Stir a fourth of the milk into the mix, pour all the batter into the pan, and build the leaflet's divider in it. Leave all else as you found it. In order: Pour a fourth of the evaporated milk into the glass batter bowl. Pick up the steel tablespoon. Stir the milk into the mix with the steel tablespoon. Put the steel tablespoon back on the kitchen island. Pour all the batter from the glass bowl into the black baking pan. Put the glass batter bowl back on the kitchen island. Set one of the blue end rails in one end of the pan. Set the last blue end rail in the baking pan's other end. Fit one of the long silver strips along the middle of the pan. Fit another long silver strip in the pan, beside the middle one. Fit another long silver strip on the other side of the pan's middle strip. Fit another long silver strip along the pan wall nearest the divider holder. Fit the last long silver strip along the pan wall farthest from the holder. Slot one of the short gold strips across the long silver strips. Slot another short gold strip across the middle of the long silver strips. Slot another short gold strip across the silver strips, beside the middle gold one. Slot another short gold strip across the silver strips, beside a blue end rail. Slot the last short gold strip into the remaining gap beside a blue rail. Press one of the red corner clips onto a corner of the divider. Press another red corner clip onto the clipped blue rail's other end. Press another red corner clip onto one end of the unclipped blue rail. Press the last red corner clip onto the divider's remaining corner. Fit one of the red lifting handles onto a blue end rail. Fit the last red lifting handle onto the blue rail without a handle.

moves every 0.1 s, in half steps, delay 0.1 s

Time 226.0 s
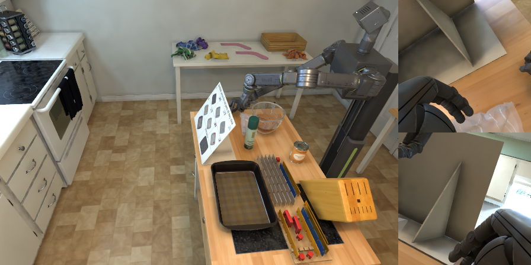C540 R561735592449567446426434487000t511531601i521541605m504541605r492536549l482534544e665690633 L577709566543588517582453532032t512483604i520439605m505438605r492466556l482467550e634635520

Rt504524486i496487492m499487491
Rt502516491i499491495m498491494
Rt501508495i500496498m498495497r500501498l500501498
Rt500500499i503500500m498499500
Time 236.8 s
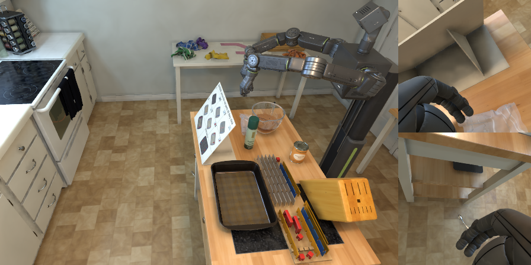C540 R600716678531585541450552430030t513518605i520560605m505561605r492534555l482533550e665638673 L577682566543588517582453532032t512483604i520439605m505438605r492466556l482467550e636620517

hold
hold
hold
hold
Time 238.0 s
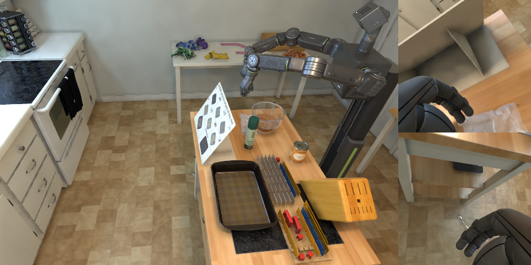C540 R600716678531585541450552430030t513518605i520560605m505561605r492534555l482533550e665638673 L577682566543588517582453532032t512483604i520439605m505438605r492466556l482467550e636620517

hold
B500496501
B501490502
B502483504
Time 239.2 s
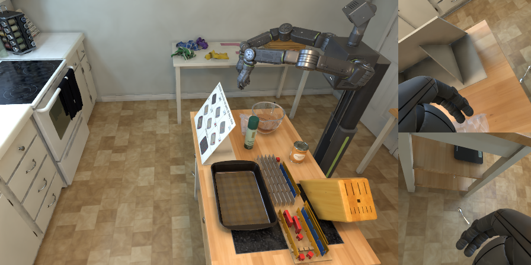C540 R594716701530585543454552428030t513518605i520560605m505561605r492534555l482533550e658638699 L576682588543588519581453536032t512483604i520439605m505438605r492466556l482467550e637620542

B508440513
B508439513
B509438514
B509437514
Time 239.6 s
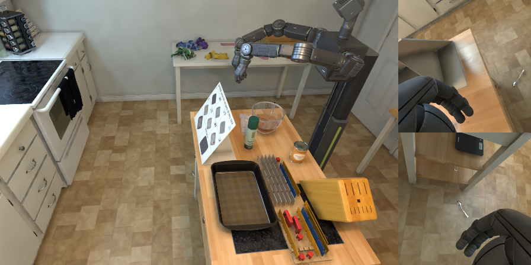C540 R588716721528585544456552427030t513518605i520560605m505561605r492534555l482533550e652638722 L574682608542588520579453539032t512483604i520439605m505438605r492466556l482467550e637620564

B508437513
B508439513
B508441513
B508443512
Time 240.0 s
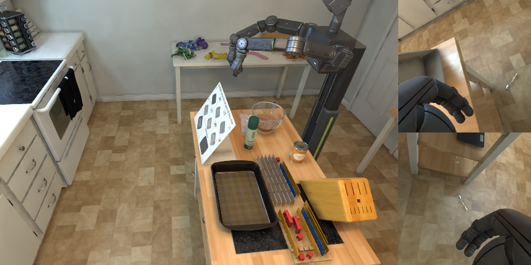C540 R580716743526585545459552425030t513518605i520560605m505561605r492534555l482533550e644638745 L571682629541588522578453542032t512483604i520439605m505438605r492466556l482467550e635620588

B507446511
B507450511
B506455510
B505460509
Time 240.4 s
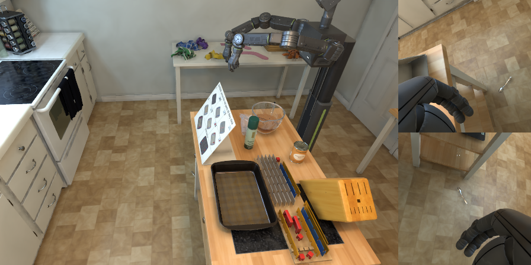C540 R573716761524585546462552423030t513518605i520560605m505561605r492534555l482533550e637637766 L567682647540588523576453545032t512483604i520439605m505438605r492466556l482467550e634620608

B504465508
B504471506
B503478505
L504500496 B502484504
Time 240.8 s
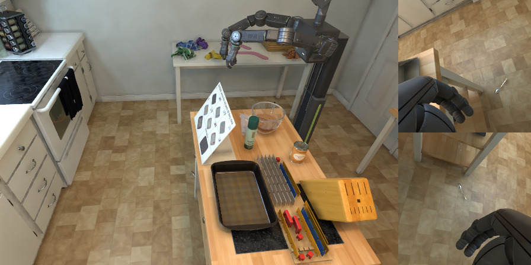C540 R568716773523585546464552422030t513518605i520560605m505561605r492534555l482533550e632637779 L565682659540589524575453547032t512483604i520439605m505438605r492466556l482467550e632620621

B501490502
B501496501
B504496502
B510491506
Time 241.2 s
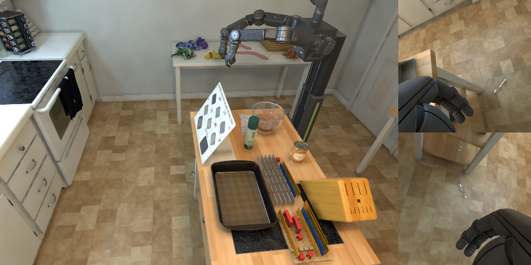C540 R566716776523585547464552422030t513518605i520560605m505561605r492534555l482533550e630637783 L564682662540588525575453547032t512483604i520439605m505438605r492466556l482467550e632620625

B516484510
B521478514
B527473517
B533468520
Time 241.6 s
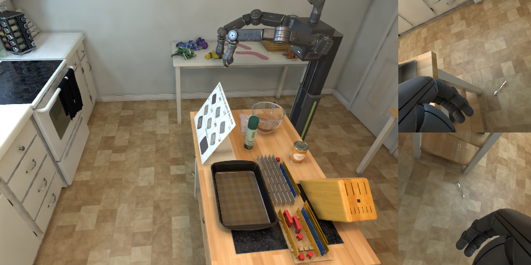C540 R557716777522585547466552421030t513518605i520560605m505561605r492534555l482533550e620638786 L559682662539588526574453549032t512483604i520439605m505438605r492466556l482467550e626620629

B537464523
B541460526
B544457528
B547454530
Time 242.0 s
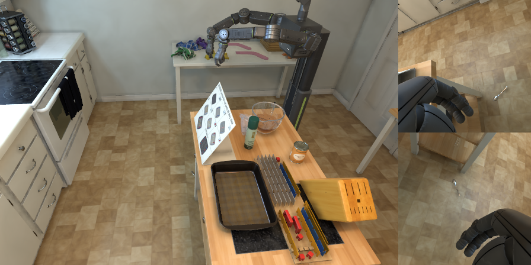C540 R534716780518585549472552419030t513518605i520560605m505561605r492534555l482533550e597638793 L543682666537589528570453554032t512483604i520439605m505438605r492466556l482467550e614620636

B549452531
B551451531
B551451532
B551451532
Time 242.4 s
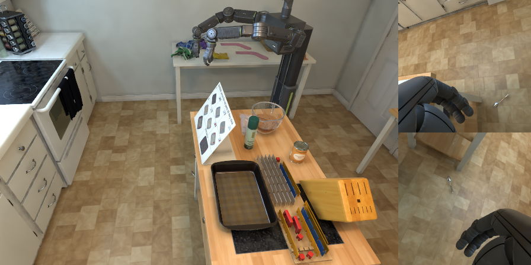C540 R504716781514585550480552417030t513518605i520560605m505561605r492534555l482533550e565638799 L523682668534589532565453560032t512483604i520439605m505438605r492466556l482467550e596620644

B550452531
B548454530
B545456528
B542459526
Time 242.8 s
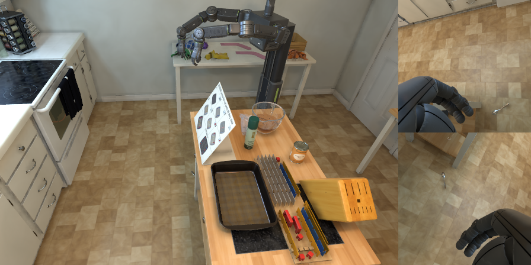C540 R472716778509585551488552415030t513518605i520560605m505561605r492534555l482533550e532637803 L502682668531588535559453566032t512483604i520439605m505438605r492466556l482467550e577620651

B538463524
B533467521
B528472518
B523477514
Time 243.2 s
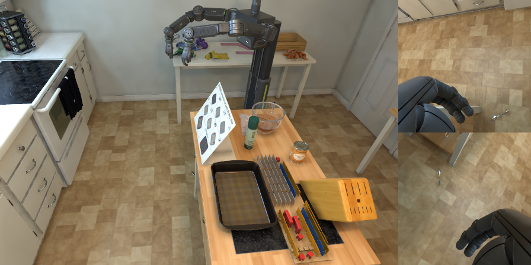C540 R448716774506585552494552415030t513518605i520560605m505561605r492534555l482533550e506637803 L486682667529588537554453570032t512483604i520439605m505438605r492466556l482467550e563620655

B517483511
B511489507
B505495503
hold
